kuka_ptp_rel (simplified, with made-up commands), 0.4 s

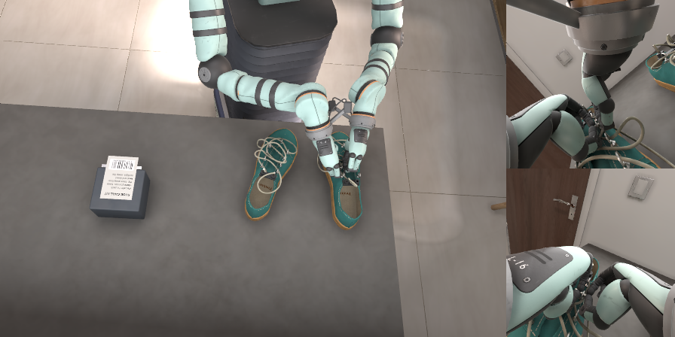R joints 47 12 -32 89 32 -84 95, 595 5 78, 19 44 -88, 97 -24 9, 0, tips 14 32 90, 16 45 91, 5 36 58. L joints 37 13 -27 94 19 -58 47, 601 21 80, 42 -27 -87, -85 22 -48, 0, tips 15 -32 90, 16 -43 91, 5 -37 59. Torso joints 249. Base. Camera 917 -356 1014, -36 14 -92, 23 97 6

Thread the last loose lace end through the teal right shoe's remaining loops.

R: PTP_REL {A1 -0.30, A2 0.56, A3 0.97, A4 1.96, A5 1.33, A6 -1.94, A7 -0.07}
R: GRIP(6.5)
R: SET_thumb({thumb_x -0.1, thumb_y -3.3, thumb_z -0.4})
R: SET_index({index_x -0.5, index_y 4.5, index_z 0.1})
R: SET_middle({middle_x 0.0, middle_y -0.2, middle_z 1.9})
L: GRIP(0.5)
L: SET_thumb({thumb_x 0.3, thumb_y -1.1, thumb_z -0.3})
L: SET_middle({middle_x 0.0, middle_y -0.1, middle_z -1.5})
